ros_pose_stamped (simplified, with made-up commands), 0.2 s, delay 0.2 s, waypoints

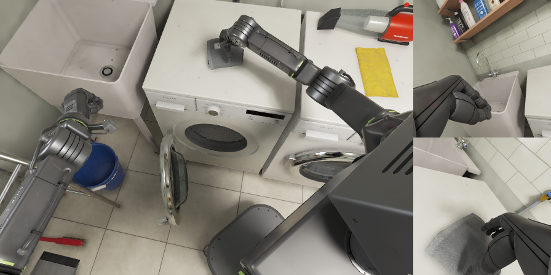R 681 -302 867, 4 1 -100, 92 -39 3, 78, tips 13 -6 105, 18 84 105, 3 85 105, -10 85 102, -24 84 88. L 614 176 1053, 34 -39 -85, -90 12 -42, 0, tips 12 -34 105, 18 -42 105, 4 -42 105, -10 -42 102, -23 -44 92. Camera 170 156 1579, 35 -23 -91, -61 -79 -3
right_pose: {position: {x: 0.6815, y: -0.3017, z: 0.8667}, orientation: {x: 0.832, y: 0.554, z: 0.021, w: 0.006}}
right_gripper: {position: 0.0778}
right_thumb: {thumb_x: 0.0126, thumb_y: -0.0060, thumb_z: 0.1046}
right_index: {index_x: 0.0177, index_y: 0.0840, index_z: 0.1055}
right_middle: {middle_x: 0.0033, middle_y: 0.0848, middle_z: 0.1052}
right_ring: {ring_x: -0.0105, ring_y: 0.0851, ring_z: 0.1022}
right_little: {little_x: -0.0237, little_y: 0.0845, little_z: 0.0877}
left_pose: {position: {x: 0.6140, y: 0.1762, z: 1.0527}, orientation: {x: -0.606, y: 0.748, z: -0.271, w: 0.009}}
left_gripper: {position: 0.0000}
left_thumb: {thumb_x: 0.0122, thumb_y: -0.0336, thumb_z: 0.1053}
left_index: {index_x: 0.0176, index_y: -0.0415, index_z: 0.1053}
left_middle: {middle_x: 0.0036, middle_y: -0.0419, middle_z: 0.1054}
left_ring: {ring_x: -0.0103, ring_y: -0.0421, ring_z: 0.1023}
left_little: {little_x: -0.0233, little_y: -0.0441, little_z: 0.0920}

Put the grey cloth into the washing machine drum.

right_pose: {position: {x: 0.6817, y: -0.3011, z: 0.8307}, orientation: {x: 0.838, y: 0.545, z: 0.003, w: 0.004}}
right_gripper: {position: 0.0779}
right_thumb: {thumb_x: 0.0127, thumb_y: -0.0060, thumb_z: 0.1047}
right_index: {index_x: 0.0178, index_y: 0.0840, index_z: 0.1053}
right_middle: {middle_x: 0.0033, middle_y: 0.0846, middle_z: 0.1053}
right_ring: {ring_x: -0.0106, ring_y: 0.0849, ring_z: 0.1022}
right_little: {little_x: -0.0237, little_y: 0.0848, little_z: 0.0878}
left_pose: {position: {x: 0.6142, y: 0.1763, z: 1.0526}, orientation: {x: -0.608, y: 0.747, z: -0.268, w: 0.010}}
left_gripper: {position: 0.0002}
left_thumb: {thumb_x: 0.0133, thumb_y: -0.0388, thumb_z: 0.1030}
left_index: {index_x: 0.0177, index_y: -0.0394, index_z: 0.1042}
left_middle: {middle_x: 0.0036, middle_y: -0.0402, middle_z: 0.1045}
left_ring: {ring_x: -0.0104, ring_y: -0.0420, ring_z: 0.1023}
left_little: {little_x: -0.0232, little_y: -0.0441, little_z: 0.0920}
